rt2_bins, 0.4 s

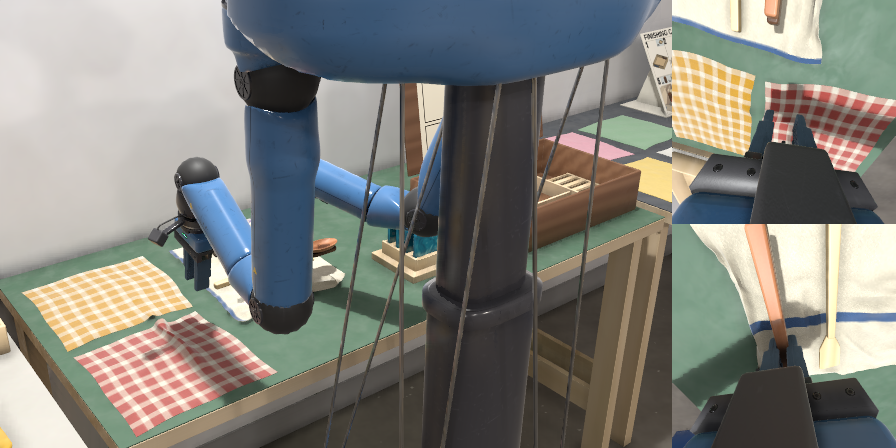R 483 -42 863, 1 0 -100, 100 0 1, 13. L 436 198 917, 17 0 -98, -98 1 -17, 30. Base. Camera -855 792 1678, 74 -53 -42, -59 -81 -1

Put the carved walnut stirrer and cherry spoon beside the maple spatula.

0 168 134 126 128 128 127 255 128 128 128 128 128 128 175 128 128 128
